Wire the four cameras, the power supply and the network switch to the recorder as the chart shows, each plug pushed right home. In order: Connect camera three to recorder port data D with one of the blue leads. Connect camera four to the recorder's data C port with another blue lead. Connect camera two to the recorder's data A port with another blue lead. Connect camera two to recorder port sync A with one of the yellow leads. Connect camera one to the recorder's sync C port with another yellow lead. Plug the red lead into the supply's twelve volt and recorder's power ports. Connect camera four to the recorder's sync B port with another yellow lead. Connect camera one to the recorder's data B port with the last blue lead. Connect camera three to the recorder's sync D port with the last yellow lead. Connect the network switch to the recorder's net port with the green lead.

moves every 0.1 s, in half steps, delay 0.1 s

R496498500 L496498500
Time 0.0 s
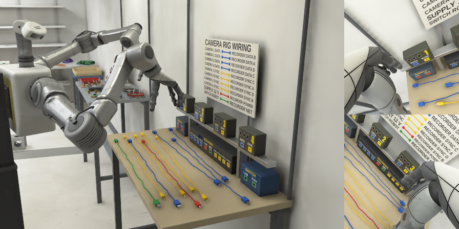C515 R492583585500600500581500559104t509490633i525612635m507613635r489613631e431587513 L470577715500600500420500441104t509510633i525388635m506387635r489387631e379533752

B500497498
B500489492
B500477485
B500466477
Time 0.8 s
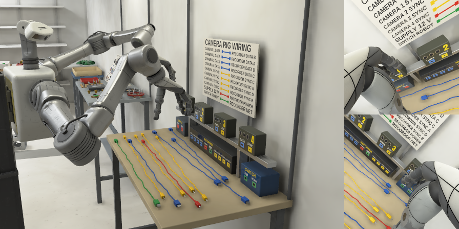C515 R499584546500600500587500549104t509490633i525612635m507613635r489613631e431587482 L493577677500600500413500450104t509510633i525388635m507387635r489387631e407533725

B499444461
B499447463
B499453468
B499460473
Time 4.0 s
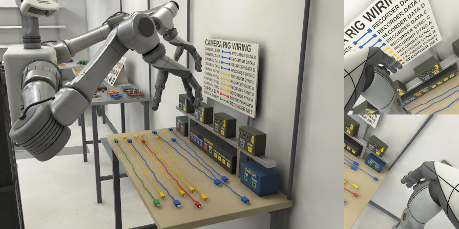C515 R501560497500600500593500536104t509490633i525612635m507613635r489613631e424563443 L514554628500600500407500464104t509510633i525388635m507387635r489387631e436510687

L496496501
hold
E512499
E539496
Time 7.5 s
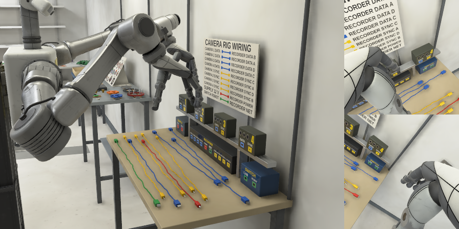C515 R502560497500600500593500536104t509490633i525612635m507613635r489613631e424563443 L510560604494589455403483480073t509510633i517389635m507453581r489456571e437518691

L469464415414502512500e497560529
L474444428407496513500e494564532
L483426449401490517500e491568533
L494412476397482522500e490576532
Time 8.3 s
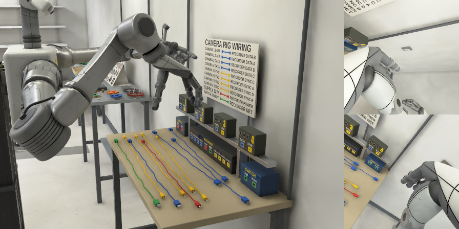C515 R502560497500600500593500536104t509490633i525612635m507613635r489613631e424563443 L509527588507471404415448510073t509510633i517389635m507453581r489456571e433542704

L526466666349474590500
L512500680349486590500
L500530682350492583500e433650517
L492558681353492576500e425638512
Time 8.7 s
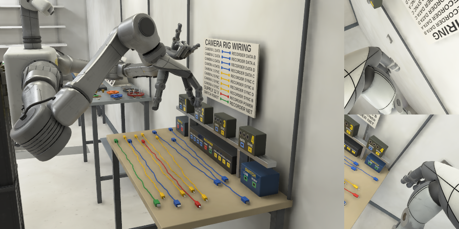C515 R502560497500600500593500536104t509490633i525612635m507613635r489613631e424563443 L517520625558423473450441563073t509510633i517389635m507453581r489456571e422567713

L486586681359488570500e418626507
L481624681370478565500e411616504
L475664677382466566500e408602501
L461694661401458569500e408588499
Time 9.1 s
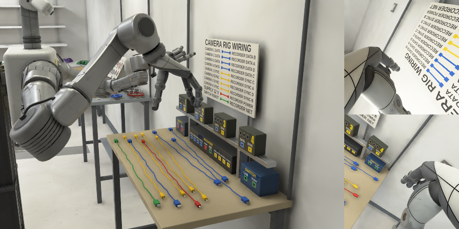C515 R502560497500600500593500536104t509490633i525612635m507613635r489613631e424563443 L515548669587480545455503589073t509510633i517389635m507453581r489456571e400596717

L444706635419456570500e413572497
L427700605435458567500e422556498
L415680576448462563500e431544497
L410656555457468556500e439534496
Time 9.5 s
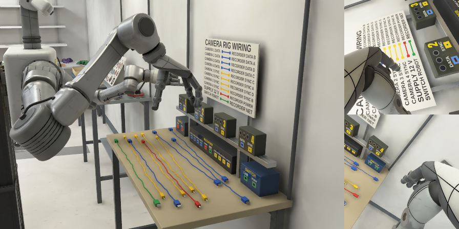C515 R502560497500600500593500536104t509490633i525612635m507613635r489613631e424563443 L504587692569538561430515570073t509510633i517389635m507453581r489456571e386606717

L412630539464472548500e448526497
L419604527471476540500e458518497
L431578516479482533500e469512497
L450552508486488525500e482506497
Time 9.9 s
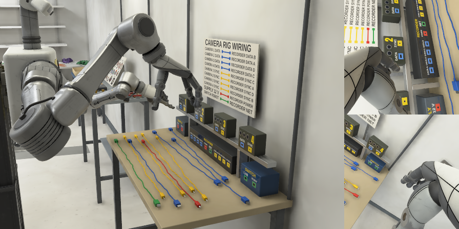C515 R502560497500600500593500536104t509490633i525612635m507613635r489613631e424563443 L484616699539572557415504552073t509510633i517389635m507453581r489456571e371613716

L471528504492494516500
L487510501
L495502502499498502500
hold
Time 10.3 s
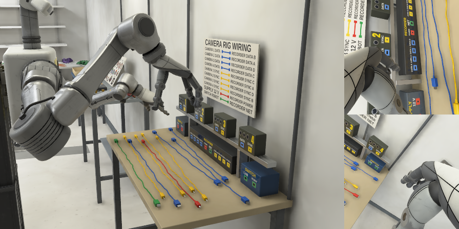C515 R502560497500600500593500536104t509490633i525612635m507613635r489613631e424563443 L480620699532577556413500549073t509510633i517389635m507453581r489456571e370613716

L497498501
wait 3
L496496500
hold
hold
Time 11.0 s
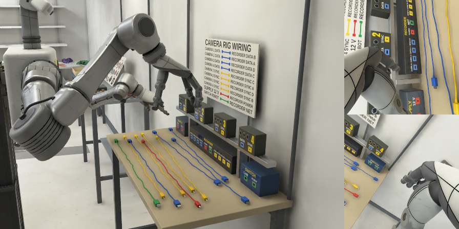C515 R502560497500600500593500536104t509490633i525612635m507613635r489613631e424563443 L480620699532577556413500549073t509510633i517389635m507453581r489456571e370613716

hold
Rm500499500
Ri497500500m499484499r500491501
Ri494500500m498457486r499460495
Ri493500499m500442461r500434467
Ri495500499m501455450r500445446
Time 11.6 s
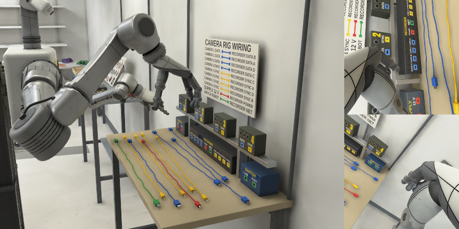C515 R502560497500600500593500536090t509490633i520612635m505580628r488585630e424563443 L480620699532577556413500549073t509510633i517389635m507453581r489456571e370613716

Rm502479462r502474452
Rm501495483r501497474
Ri499500500m500499495r501500491
Rm500500498r500500495
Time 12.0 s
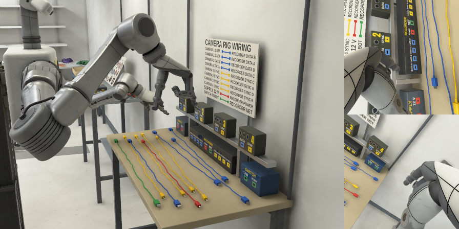C515 R502560497500600500593500536073t509490633i517612634m507547582r489543576e424563443 L480620699532577556413500549073t509510633i517389635m507453581r489456571e370613716

hold
R499502502
R508514501498498499500e504510501
R519530501497498497500e512524509
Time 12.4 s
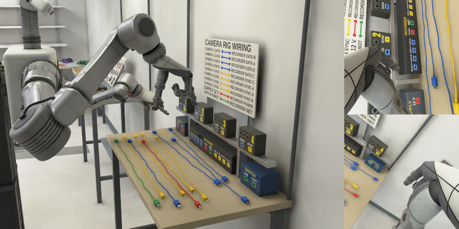C515 R502560497500600500593500536073t509490633i516612634m506547580r489543571e425564443 L480620699532577556413500549073t509510633i517389635m507453581r489456571e370613716

R529548503495496496500e515540512
R538566506494494493500e517552517 L497500501
R545584515490490492500e521564523
R550594530487486490500e530574533
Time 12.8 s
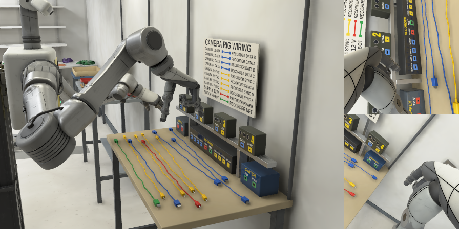C515 R508570497502600497592499539073t509490633i516612634m506547580r489543571e427571445 L480620699532577556413500549073t509510633i517389635m507453581r489456571e370613716

R552604548485482490500e535580542
R552610570482476486500e539584549
R549610590481470484500e542584559
R542604613479464481500e544584569
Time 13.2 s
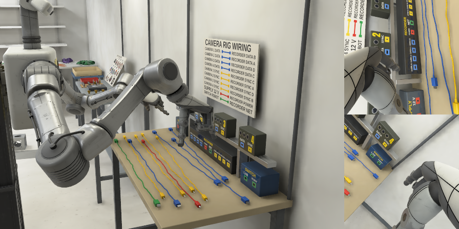C515 R520592505509599487586499551073t509490633i516612634m506547580r489543571e434586453 L480620699532576556413500549073t509510633i517389635m507453581r489456571e370613716

R532592633478460479500e546578576
R520578647477458476500e546572582
R511564654478458474500e545564584
R500548655480456473500e541554582
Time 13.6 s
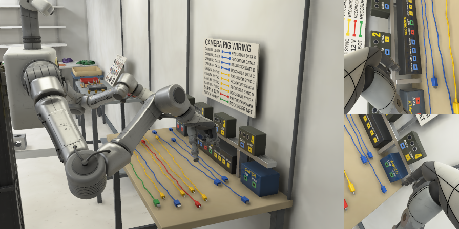C515 R529611531527593476569499572073t509490633i516612634m506547580r489543571e443602468 L480620699531576556413500549073t509510633i517389635m507453581r489456571e370613716

R490534648482458474500
R485520634486462475500
R480512612490468477500
R482506585492476482500
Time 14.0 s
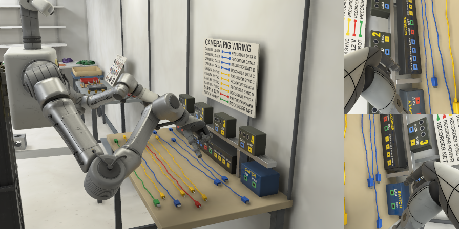C515 R529619564552582475543500590073t509490633i516612634m506547580r489543571e452612486 L480620700532577556413500549073t509510633i517389635m507453581r489456571e370613716

R485502556494484487500
R492500527498490495500
R495498507501496498500
R498498499
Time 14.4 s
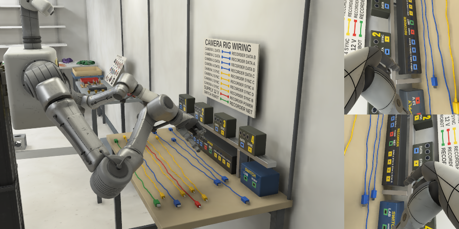C515 R527620574560577478534501594073t509490633i516612634m506547580r489543571e454613490 L480620700532577556413500549073t509510633i517389635m507453581r489456571e370613716

hold
hold
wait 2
R497496497
hold
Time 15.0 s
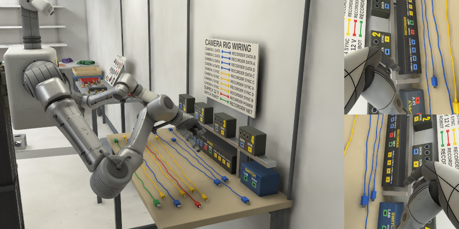C515 R527620574561577478534500594073t509490633i516612634m506547580r489543571e454614490 L480620700532577556413500549073t509510633i517389635m507453581r489456571e370613716

hold
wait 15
R504502495500504500500t500503501i500497501 L502502501500496500500t500497501i499501500
R511506487500508500500t501506501i500491502 L506506500501492498500t501494501i499504501
R525514475500516500500t501509500i500488501 L515514501499484497500t502491500i500507500
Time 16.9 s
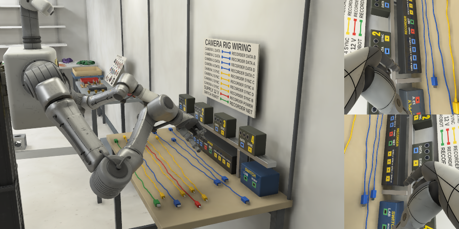C515 R527620574560577477535500594071t509491633i516610635m506547580r489543571e454613490 L480620700531577557412500548070t509509633i516392635m507453581r489456571e370613716

R535520464500522500500t502510500i500487500 L522522504499476497500t502490500i500507500
R545526455500528500500t502510500i500489500 L530528505500470496500t501490500i500507499
R552530449500532500500t502510500i500490500 L532530506500466494500t502490500i500508499
R554532448501534498500t502510500i500490500 L534530507500466494500t502490500i500509500
